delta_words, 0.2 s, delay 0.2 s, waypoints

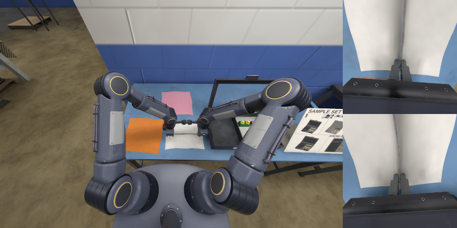R 193 729 350, 0 100 0, 0 0 100, 4. L -9 729 351, -1 100 0, 0 0 -100, 4. Base. Head 0 54. Camera 743, 0 81 58, 100 0 0

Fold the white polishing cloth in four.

R down 3 tipaway 0 close 4 L down 3 tipaway 0 close 4 B500500500 E499500
